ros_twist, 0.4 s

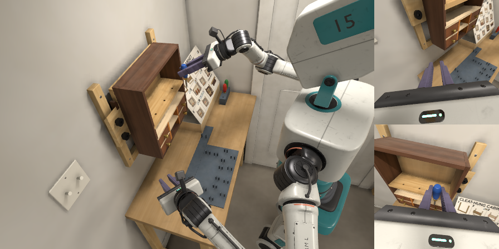R 581 63 513, 78 40 -47, 45 -89 -1, 25. L 416 408 309, 79 -30 -53, -35 -94 -1, 22. Base. Camera 13 678 1040, 49 -51 -70, -79 -60 -11

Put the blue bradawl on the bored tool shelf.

right_twist: {linear: {x: 0.029, y: 0.026, z: 0.016}, angular: {x: -0.03, y: -0.01, z: 0.02}}
right_gripper: {position: 0.000}
left_twist: {linear: {x: 0.000, y: 0.000, z: 0.000}, angular: {x: 0.00, y: 0.00, z: 0.00}}
left_gripper: {position: 0.022}
cmd_vel: {linear: {x: 0.000, y: 0.000}, angular: {z: 0.000}}
